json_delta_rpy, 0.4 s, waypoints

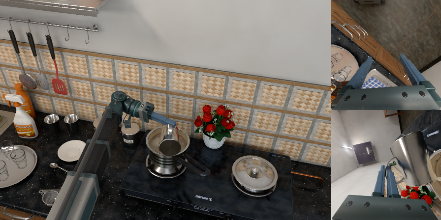R 383 -715 1210, -81 -57 -13, 27 -18 -95, 5. L 752 229 1002, 0 0 -100, -8 100 0, 80. Camera -390 -239 2014, 67 -39 -63, -50 -87 0

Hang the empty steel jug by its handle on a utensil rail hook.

{"right": {"position": {"x": 21.0, "y": -14.6, "z": 11.4}, "rotation": {"roll": 5.8, "pitch": 6.9, "yaw": 0.3}, "grip": 0.00}, "left": {"position": {"x": 0.0, "y": 0.0, "z": 0.1}}}
